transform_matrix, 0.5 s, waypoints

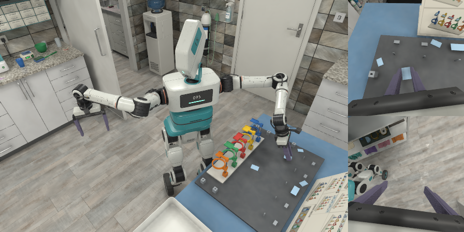R 171 -604 235, 0 0 -100, 0 -100 0, 128. L 520 434 37, 30 30 -90, 70 -71 0, 30. Base. Camera 1174 -387 1079, -75 18 -64, 27 96 -5
right matrix: 1.000 0.000 0.000 0.171 0.000 -1.000 0.000 -0.604 0.000 0.000 -1.000 0.235; gripper: 0.128
left matrix: 0.644 0.703 0.304 0.520 0.634 -0.712 0.303 0.434 0.429 -0.002 -0.903 0.037; gripper: 0.030
base: 0.000 0.000 0.000

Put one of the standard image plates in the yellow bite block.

left matrix: 0.477 0.853 0.212 0.494 0.780 -0.522 0.345 0.406 0.405 0.001 -0.914 0.129; gripper: 0.020
